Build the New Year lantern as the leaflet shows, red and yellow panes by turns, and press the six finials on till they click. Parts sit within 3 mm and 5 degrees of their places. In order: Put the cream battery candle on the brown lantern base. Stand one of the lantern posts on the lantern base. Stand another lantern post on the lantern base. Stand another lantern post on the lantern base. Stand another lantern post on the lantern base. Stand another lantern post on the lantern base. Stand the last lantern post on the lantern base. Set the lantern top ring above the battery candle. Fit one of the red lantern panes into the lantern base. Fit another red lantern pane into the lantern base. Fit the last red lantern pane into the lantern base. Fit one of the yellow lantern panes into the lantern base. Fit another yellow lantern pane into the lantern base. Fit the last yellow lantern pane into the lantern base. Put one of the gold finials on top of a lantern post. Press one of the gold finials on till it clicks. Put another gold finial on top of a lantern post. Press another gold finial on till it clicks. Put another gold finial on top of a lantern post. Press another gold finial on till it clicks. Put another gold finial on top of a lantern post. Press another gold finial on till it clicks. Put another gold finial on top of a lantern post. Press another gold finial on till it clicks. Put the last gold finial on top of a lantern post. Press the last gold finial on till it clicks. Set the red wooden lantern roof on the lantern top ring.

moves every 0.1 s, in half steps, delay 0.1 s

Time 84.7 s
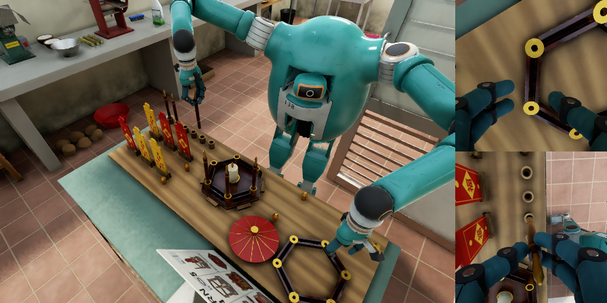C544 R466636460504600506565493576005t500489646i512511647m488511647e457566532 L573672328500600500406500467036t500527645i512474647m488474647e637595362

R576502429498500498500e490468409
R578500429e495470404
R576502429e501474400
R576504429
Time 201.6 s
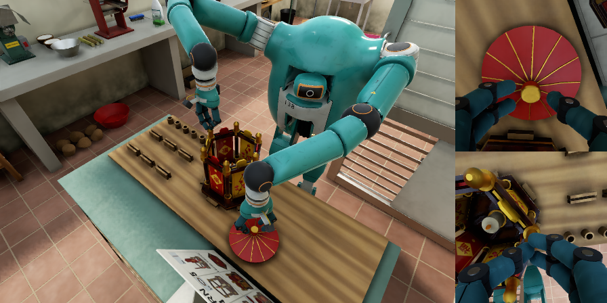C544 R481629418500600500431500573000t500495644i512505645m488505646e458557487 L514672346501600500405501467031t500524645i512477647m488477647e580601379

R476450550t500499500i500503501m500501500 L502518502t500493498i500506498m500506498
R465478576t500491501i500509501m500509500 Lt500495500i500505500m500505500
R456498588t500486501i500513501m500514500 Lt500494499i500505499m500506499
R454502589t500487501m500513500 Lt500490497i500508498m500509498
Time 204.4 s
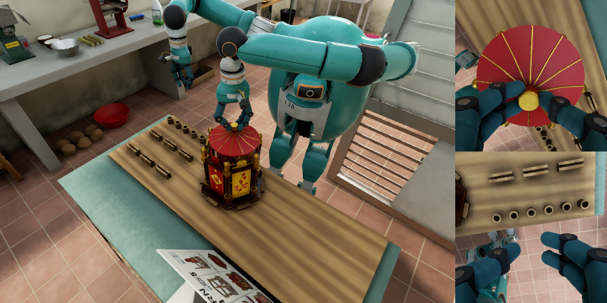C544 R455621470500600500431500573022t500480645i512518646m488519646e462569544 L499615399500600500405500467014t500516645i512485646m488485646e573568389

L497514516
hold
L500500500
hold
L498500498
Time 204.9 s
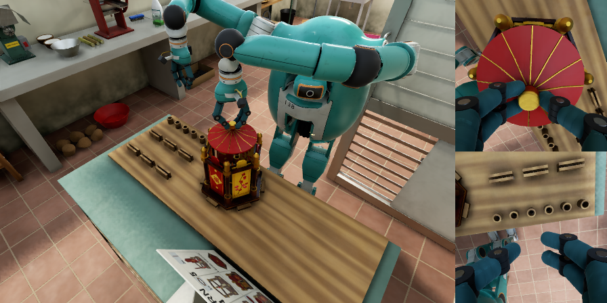C544 R455621470500600500431500573022t500480645i512518646m488519646e462569544 L499617403500600500405500467014t500516645i512485646m488485646e572569390

L498504498500500498500
L498508498502502496500
L498516498
L498522498
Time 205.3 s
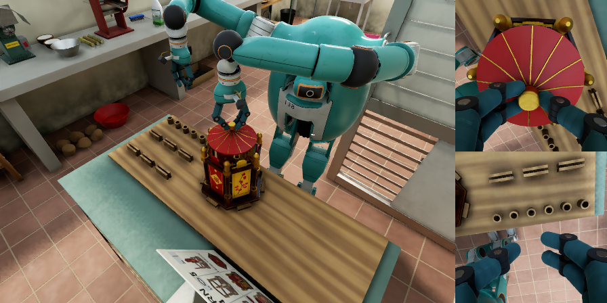C544 R455621470500600500431500573022t500480645i512518646m488519646e462569544 L498619402502600501405502468014t500516645i512485646m488485646e570570391

L500526500
L500528500
L500530500
L500530500
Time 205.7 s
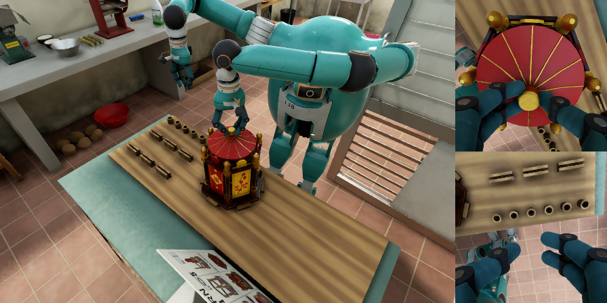C544 R455621470500600500431500573022t500480645i512518646m488519646e462569544 L498624402502600501405502468014t500516645i512485646m488485646e570572390

L500526500
L500520500
L502512500
hold
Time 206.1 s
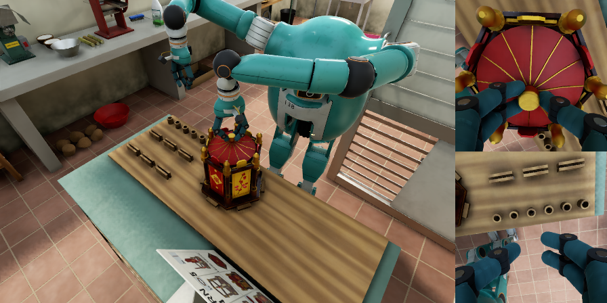C544 R455621470500600500431500573022t500480645i512518646m488519646e462569544 L498630402502600501405502468014t500516645i512485646m488485646e570575389

L500502500
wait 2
Lt500489496i500507498m500510496
L500500500t500496499i500502499m500504499
Lt500501500i500499500m500499500
L500496500t500502500i500498500m500498500
L500478500t500503500i500497500m500497500
L502456500t500504500i500496500m500496500
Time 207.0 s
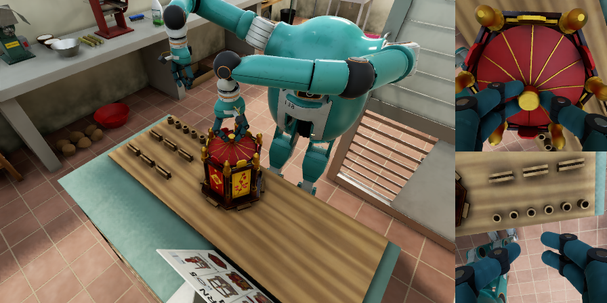C544 R455621470500600500431500573022t500480645i512518646m488519646e462569544 L498630402502600501405502468017t500517645i512484646m488483647e571575389

L517438492t500507500i500493500m500493500
L539434484t500507500
L568458474i500495500
L589490466
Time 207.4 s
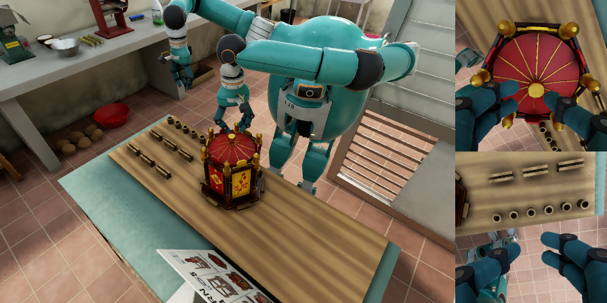C544 R455621470500600500431500573022t500480645i512518646m488519646e462569544 L502618401502600501405502468029t500524645i512478646m488477647e574569387

L601504461500500498500e593492437
L601506463
L599504465
L601508463
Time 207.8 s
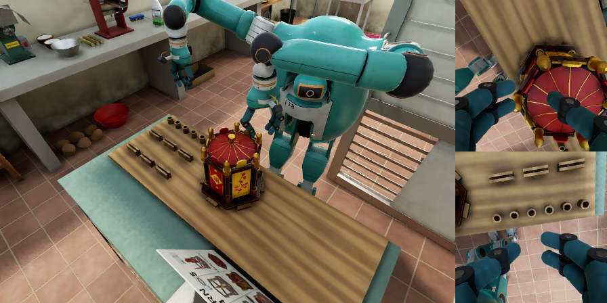C544 R455621470500600500431500573022t500480645i512518646m488519646e462569544 L525617392501600500405501468034t500526645i512475646m488475647e599567371

L601506461
L599506461
L595504463
L587504468
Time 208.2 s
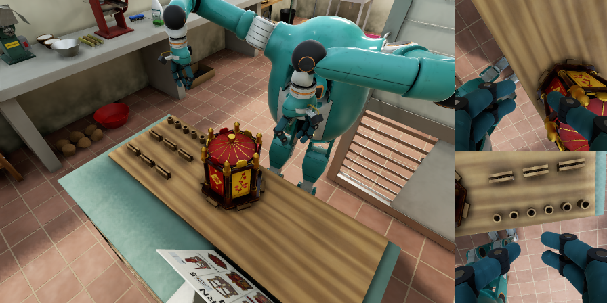C544 R455621470500600500431500573022t500480645i512518646m488519646e462569544 L547618383501600500405501468034t500526645i512475646m488475647e621568365

L566504476
L543504484
L519502492
L506500497
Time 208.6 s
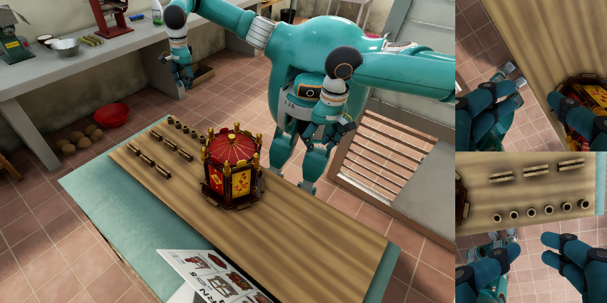C544 R456621470500600500431500573022t500480645i512518646m488519646e462569544 L559619379502600500405502468034t500526645i512475646m488475647e631569365

hold
hold
hold
hold
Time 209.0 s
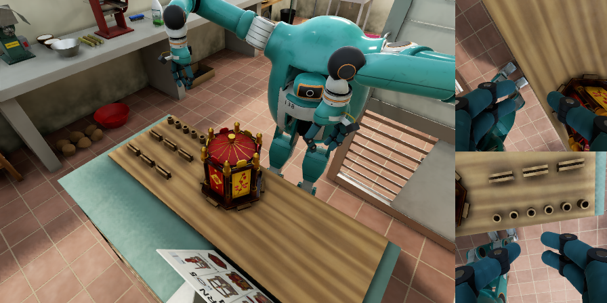C544 R455621470500600500431500573022t500480645i512518646m488519646e462569544 L560619378502600500405502468034t500526645i512475646m488475647e632569365

hold
hold
hold
hold
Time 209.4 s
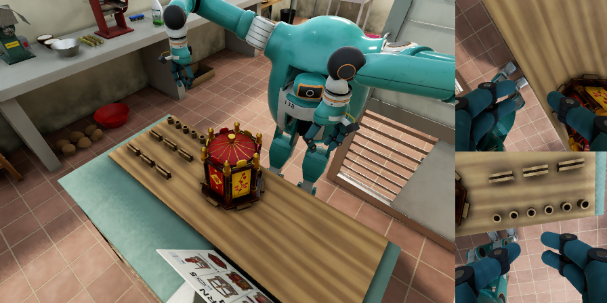C544 R455621470500600500431500573022t500480645i512518646m488519646e462569544 L560619378502600500405502468034t500526645i512475646m488475647e632569365

done
